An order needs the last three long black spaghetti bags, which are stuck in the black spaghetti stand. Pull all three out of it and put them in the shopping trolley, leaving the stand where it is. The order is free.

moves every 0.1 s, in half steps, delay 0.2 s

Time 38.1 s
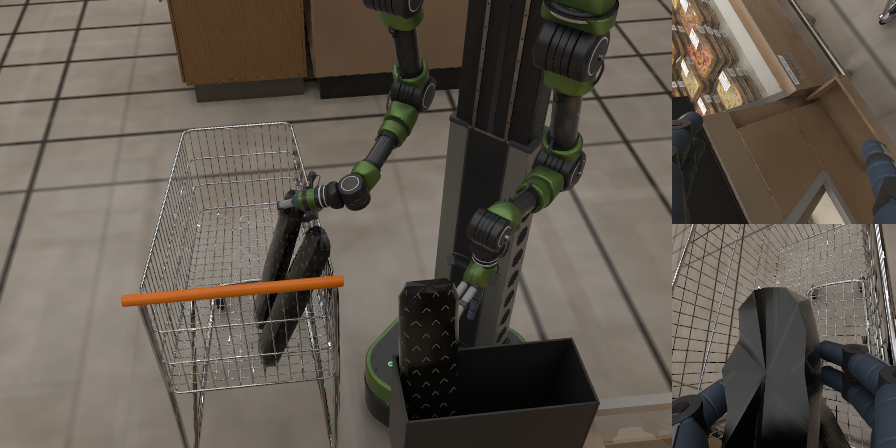C543 R461852638447575540585547525043t500475645i512535646m488536646e548785688 L563833527462580454551560562126t500575645i512426647m488426647e630788608

R502496500t500499500i500499500m500499500
R504492499t500499500i500501500m500501500
R511482498t500498500i500502500m500502500
R519472498t500497500i500504500m500502500
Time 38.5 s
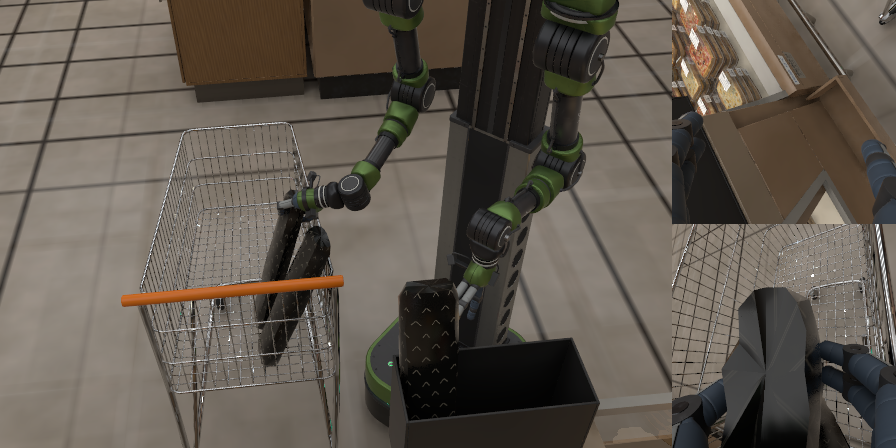C543 R460852638447575541585547525046t500474645i512537646m488538646e547785688 L563833527462580454551560562126t500575645i512426647m488426647e630788608

R527458498t500488500i500508500m500506500
R536444494t500475499i500517500m500516500
R547430492t500476499m500518500
R555414486t500487499i500507500m500516499
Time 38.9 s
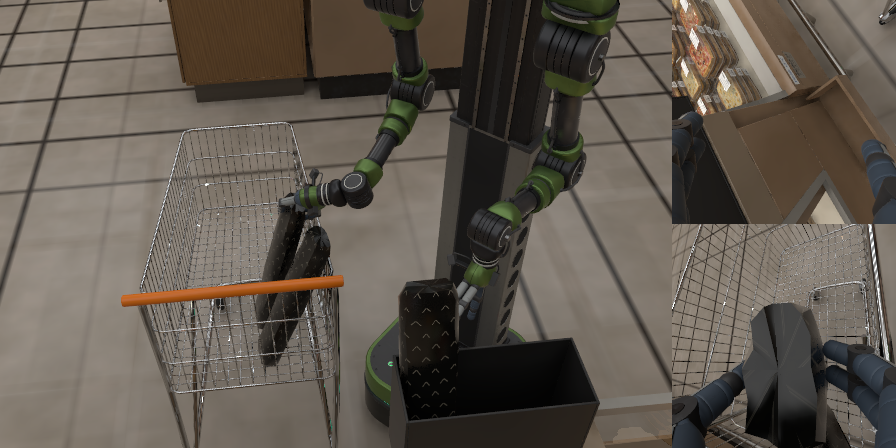C543 R463847638446574540584547525060t500466646i512542646m488544646e547784692 L563833527462580454551560562126t500575645i512426647m488426647e630788608

R563400478500498500500t500497500
R569388461500494500500m500499500
R572380439500488498500t500502501i500497501m500492501
R573378416499482498500i500496500m500489501
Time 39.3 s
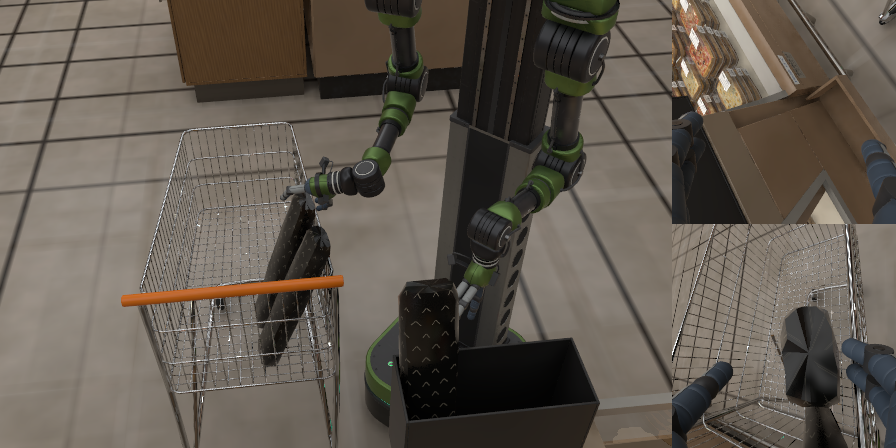C543 R472833635446574540584548526092t500449645i512554646m488562645e541783698 L563833527462580454551560562126t500575645i512426647m488426647e630788608

R572378396499476498500m500490500
R569384381499472498500m500494500
R567388372499470498500i500499500
R564394365499468498500
